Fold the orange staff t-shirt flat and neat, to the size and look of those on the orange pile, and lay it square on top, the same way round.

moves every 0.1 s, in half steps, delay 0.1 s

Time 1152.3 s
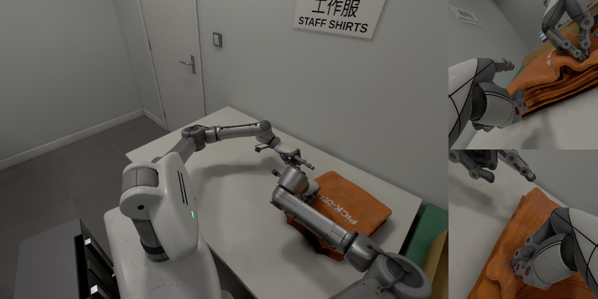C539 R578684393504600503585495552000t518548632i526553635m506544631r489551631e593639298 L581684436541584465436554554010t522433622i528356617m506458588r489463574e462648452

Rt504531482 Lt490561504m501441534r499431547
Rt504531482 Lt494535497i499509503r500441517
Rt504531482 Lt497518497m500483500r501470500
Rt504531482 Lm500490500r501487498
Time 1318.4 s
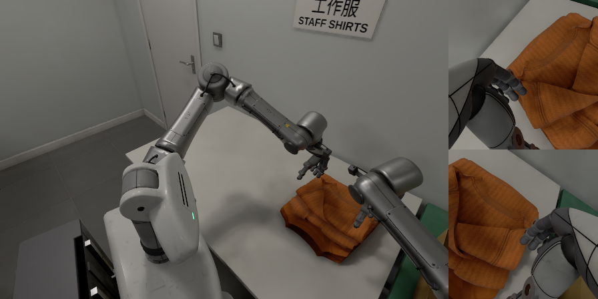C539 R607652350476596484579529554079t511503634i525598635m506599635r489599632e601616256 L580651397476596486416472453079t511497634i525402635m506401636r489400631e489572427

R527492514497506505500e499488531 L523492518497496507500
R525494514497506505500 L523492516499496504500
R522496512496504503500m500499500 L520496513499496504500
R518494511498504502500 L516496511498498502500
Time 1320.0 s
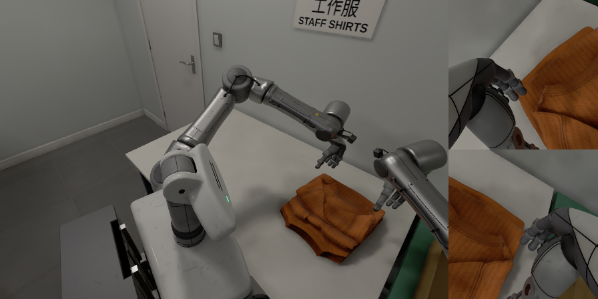C539 R628651363470594482580535549079t511503634i525598635m506598635r489599632e612613270 L600651410470594482420465451079t511497634i525402635m506401636r489400631e507576432

hold
hold
hold
hold
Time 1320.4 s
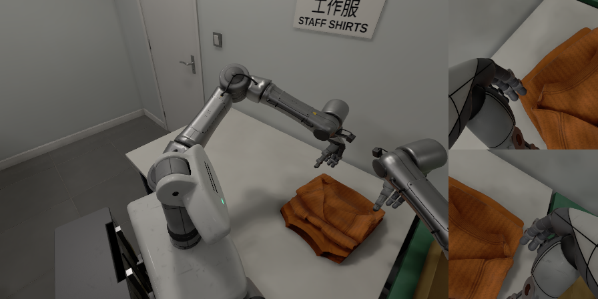C539 R626649361471594483580534549079t511503634i525598635m506598635r489599632e613613270 L598650408471594482420466451079t511497634i525402635m506401636r489400631e507575432

hold
hold
hold
hold
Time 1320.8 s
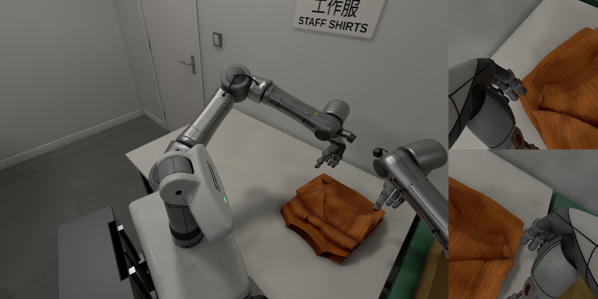C539 R627650362471594482580534549079t511503634i525598635m506598635r489599632e613613271 L598650409471594482420466451079t511497634i525402635m506401636r489400631e507575432

hold
R508502509t501504500i500495500m500497500r500498499 L509502505t500497500i500504500m500503500r500504500
R517502517498498502500t501507500i500492500m500493500r500494499 L517502507498498502500t501494500i500508500m500507500r500508500
R524506524t502510500i500489500m500490500r500491500 L526506512t502491500i500511500m500510500r500510500
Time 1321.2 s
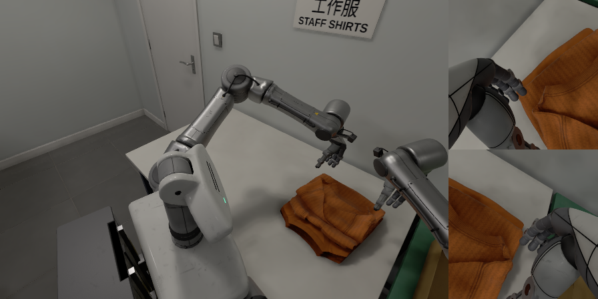C539 R628650363471594482580534549075t511505634i525596635m506597635r489597631e613613271 L600650409471594482420466451076t511496634i525404635m506403636r489402631e508576432

R529508527498498502500t502511500i500489500m500489500r500490500 L531508513499498504500t502489500i500511500m500511500r500511500
R529512529496498503500t502511500i500495500m500489500r500489500 L535510514499498504500t502489500i500505500m500511500r500510500
R532512531497496505500t501503500i500495500m500495500r500495500 L535512512496496503500t501491500i500505500m500505500r500505500
R532516531497496505500t500502500i500497500m500496500r500495500 L535516514496496503500t500497500i500504500m500504499r500504500
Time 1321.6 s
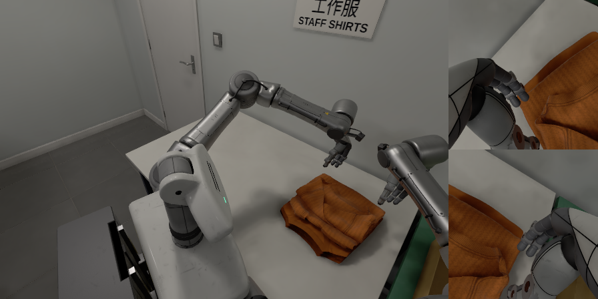C539 R634652369468592479578538550050t513518634i525585635m506584635r489585631e612614279 L607652412468592480422462450052t513483634i525415635m506416636r489416631e514580429

R531516529t500499500i500499500m500499500 L533516515499496504500t500498500m500502500
R527518526498496502500t500510499i499495499m500496499 L531520513499496504500t500493499i500504500m500504499
R524520522496496503500t500501500i500499500m500499500 L526522512499496504500t500500501i500501500m500501500
R521522519496498503500t500503500i500498500m500499500 L522524510498498502500t500496500i500503500m500501500
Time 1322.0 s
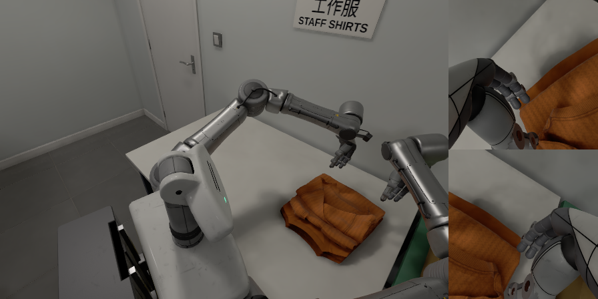C539 R641656375465591477575542551043t514522634i525581635m506580635r489582631e611616288 L614656415466591477425458449042t514478634i525420635m506420635r489418631e522586426

R517524517498500502500t500498501i500501501m500501501 L518526511498498502500t500503500i500499500m500499500e531532480
R515526516498500502500m500501500 L515528507498498502500m500499500e529532481
R514528512t500499500 L513530506498498502500e528534483
R512528510498500500500 L511530506498500502500t500501500
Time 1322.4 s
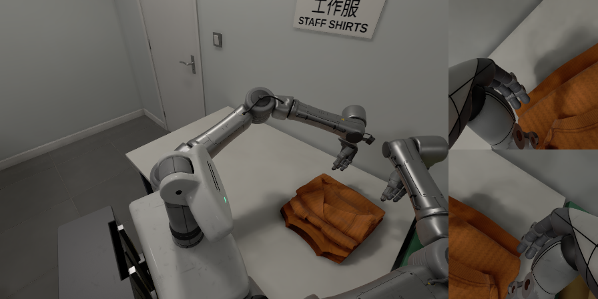C539 R645662378463589474574545551044t514521634i525581636m506581635r489582631e609618296 L618662417464590475427456448044t514480634i525419635m506419635r489418631e527592423

R510528509498500502500 L509530507
R505526507 L507530505498500500500
R503526504 L505528503498498500500
R500522502500500500500 L500524500
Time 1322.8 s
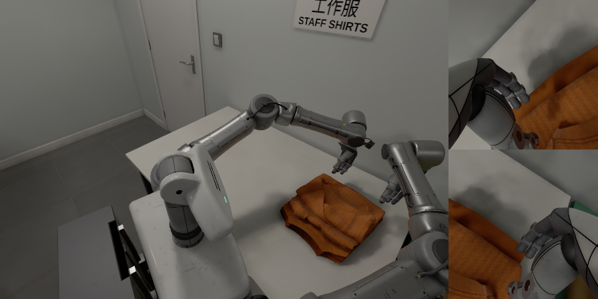C539 R647668380462589474573546550045t514520634i525581636m506581635r489582631e608621301 L620669418462589473427454449045t514480634i525419635m506419635r489418631e531597421

R500518500 L498520500500500502500
R498510498 L498510500
R498502498500500500500
hold
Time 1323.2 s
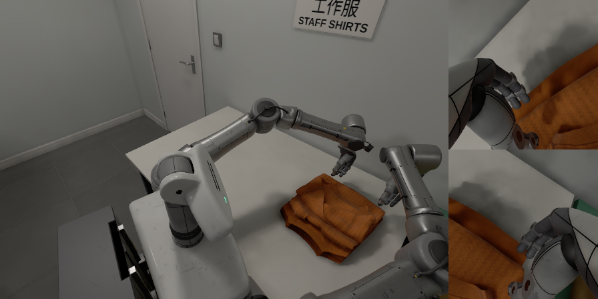C539 R648671380462588474573547550045t514520634i525581636m506581635r489582631e607623301 L621672419461588473428453449045t514480634i525419635m506419635r489418631e532601421

hold
R496498499
hold
R498502498 L496502499
R496508499500502500500 L496508499500498500500
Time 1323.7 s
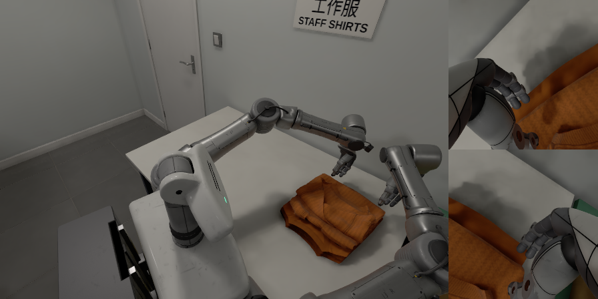C539 R648671380461588474573547550045t514520634i525581636m506581635r489582631e607623302 L621672419461588473428453449045t514480634i525419635m506419635r489418631e532601421

R494514499 L496514499
R494518499500502500500 L496518499
R493520497500502500500 L495520497500498498500
R493520497500504500500 L495520497
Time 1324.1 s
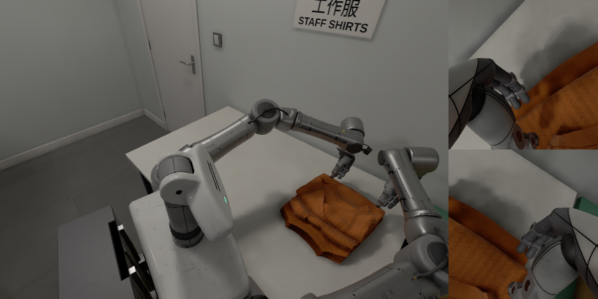C539 R647675380461588474573547549045t514520634i525581636m506581635r489582631e608625301 L620676418462588472429453448045t514480634i525419635m506419635r489418631e532602421

R493520497 L493520497
R494518499500502500500 L493520497e507514495
R494518499500502500500e497506507 L494518499500498500500e509512492
R493516497 L496516499
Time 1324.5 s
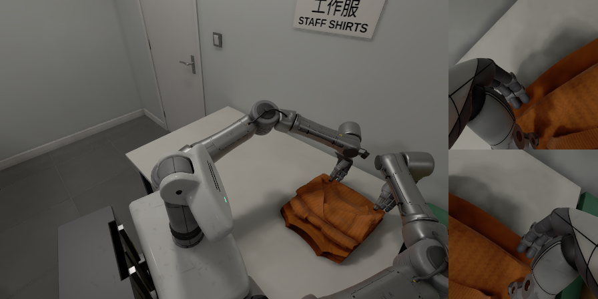C539 R646679380460588475574547548045t514520634i525581636m506581635r489582631e608627300 L620680418462588472429453448045t514480634i525419635m506419635r489418631e532604422

R495512497 L493514497
R495510497 L493512497
R494508499 L494508499
R495508497 L496506499
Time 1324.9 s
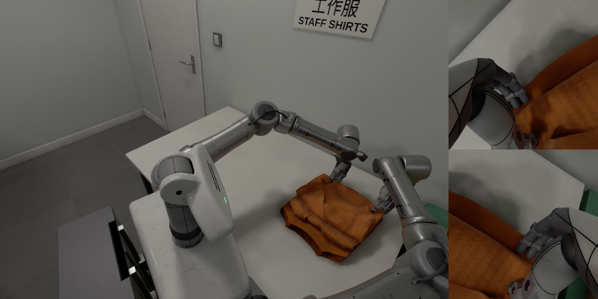C539 R646682380460588475574547547045t514520634i525581636m506581635r489582631e608628299 L619683418463588472429453447045t514480634i525419635m506419635r489418631e532604422

L496504499
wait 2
R496498499
Li500499500
hold
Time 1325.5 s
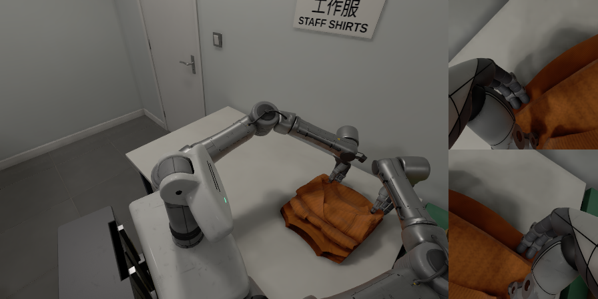C539 R645683380460588475574547547045t514520634i525581636m506581635r489582631e608629299 L619684418463588472429453447045t514480634i525419635m506419635r489418631e532605423

Li500499501m500500501
Ri501499499
Rt501503500i500496500m500496500r500496500 Lt501497500i500503500m500503500r500503500
Rt501505500i500495500m500495500r500495500 L496500499t501495501i500506500m500506500r500505500
R496500499r500495500 L496502499i500506500
Rt501504500i500495500m500495500r500495500 L496502499t501496500i500505500m500505500r500504500
R496502499t501503500i500495500m500495500r500495500 L495502497t501494500i500506500m500505500r500504500
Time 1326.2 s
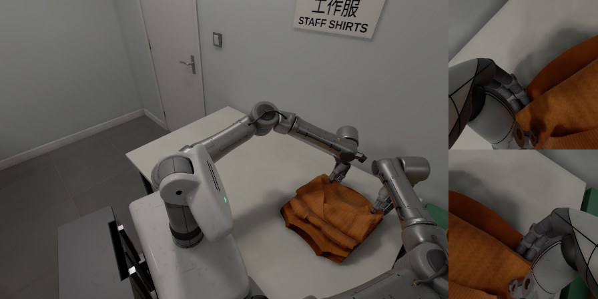C539 R645683380460588475574547547036t514524634i525576635m506577635r489577631e608629299 L619685418463588472429453447036t514476635i525424636m506424635r489422631e532605423

Rt501503500i500495500r500495500 L495502497t501494500i500506500m500505500r500504500
R496502499t501503500i500495500m500495500r500495500 Lt501495500i500506500m500505500r500504500
Rt501504500i500495500m500495500r500495500 L496502499t501495500i500506500m500505500r500504500
R495502497i500495500r500495500 L493504497t501494500i500506500m500505500r500504500
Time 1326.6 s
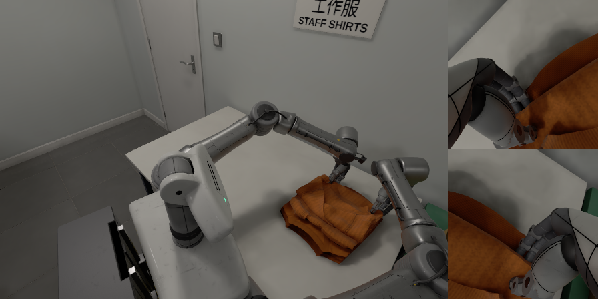C539 R645684380460588475574547547028t515527634i525571635m506572635r489571631e608629299 L619685417463588472429453447024t515471635i525431636m506430635r489427631e532605423

R495502497t501504500i500495500m500495500r500495500 L493504497i500506500m500505500r500504500
Rt501504500i500494500m500495500r500495500 L493504497t501493500i500507500m500505500r500504500
R496502499t501505500i500494500m500495500r500495500 Lt501492499i500507499m500505500r500504500
R496502499t501505500i500494500m500495500r500495500 L496504499t501492499i500508499m500505500r500504500
